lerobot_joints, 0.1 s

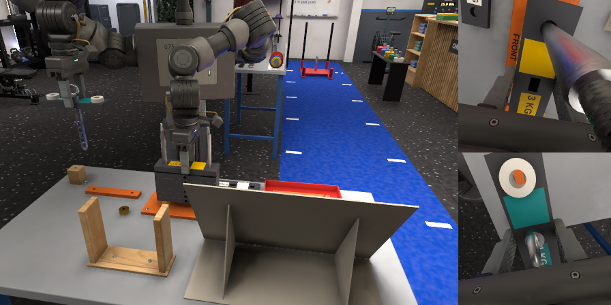R joints 147 44 -128 122 -75 35 90, 426 -336 326, 0 0 -100, 93 -36 0, 50. L joints 111 -11 -118 79 -61 26 70, 524 -47 149, 0 0 -100, 93 -36 0, 50. Torso joints 775. Base. Camera 1349 -108 591, -88 19 -44, 21 98 1
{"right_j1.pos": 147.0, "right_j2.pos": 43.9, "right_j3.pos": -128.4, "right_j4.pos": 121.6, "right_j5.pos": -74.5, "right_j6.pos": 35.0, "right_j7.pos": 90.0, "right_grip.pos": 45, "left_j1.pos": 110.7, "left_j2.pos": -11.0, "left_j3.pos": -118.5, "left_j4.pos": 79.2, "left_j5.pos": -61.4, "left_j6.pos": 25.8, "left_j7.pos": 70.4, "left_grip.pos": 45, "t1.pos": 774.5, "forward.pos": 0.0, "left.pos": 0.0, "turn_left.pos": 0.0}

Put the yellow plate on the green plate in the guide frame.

{"right_j1.pos": 147.5, "right_j2.pos": 43.8, "right_j3.pos": -128.2, "right_j4.pos": 121.7, "right_j5.pos": -74.8, "right_j6.pos": 35.5, "right_j7.pos": 90.1, "right_grip.pos": 36, "left_j1.pos": 110.3, "left_j2.pos": -10.7, "left_j3.pos": -118.3, "left_j4.pos": 80.0, "left_j5.pos": -61.2, "left_j6.pos": 24.9, "left_j7.pos": 70.8, "left_grip.pos": 36, "t1.pos": 774.9, "forward.pos": 0.1, "left.pos": 0.0, "turn_left.pos": 0.0}
